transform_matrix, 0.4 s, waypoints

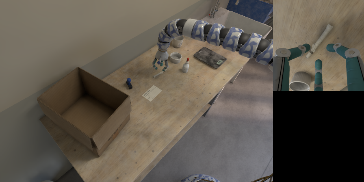R 846 -277 965, -3 0 -100, 100 -5 -3, 44, tips 0 -30 146, 26 15 146, -26 15 146. Camera 293 519 1871, 44 -44 -78, -70 -72 1
matrix: 0.052 0.998 -0.033 0.846 0.999 -0.052 0.003 -0.277 0.001 -0.033 -0.999 0.965; gripper: 0.044; thumb: 0.000 -0.030 0.146; index: 0.026 0.015 0.146; middle: -0.026 0.015 0.146

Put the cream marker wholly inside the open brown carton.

matrix: 0.130 0.991 -0.008 0.849 0.991 -0.130 0.001 -0.278 0.000 -0.008 -1.000 0.910
